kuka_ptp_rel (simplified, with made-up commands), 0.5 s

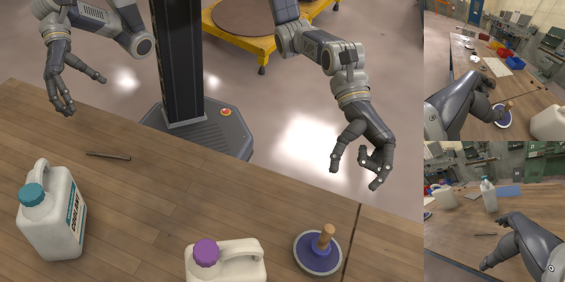R joints 37 -9 30 137 54 -92 14, 333 -325 118, 51 51 -70, 73 -68 3, 96, tips 15 -12 123, 21 106 124, 4 106 125, -13 107 122, -28 104 102. L joints 5 49 -15 65 12 -46 68, 764 113 163, 54 -66 -53, -79 -62 -3, 37, tips 15 -11 124, 15 -82 125, 7 -44 75, -10 -41 66, -22 -39 59. Torso joints 441. Camera 1066 -250 705, -63 20 -75, 31 95 -1

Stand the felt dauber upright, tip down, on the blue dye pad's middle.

END
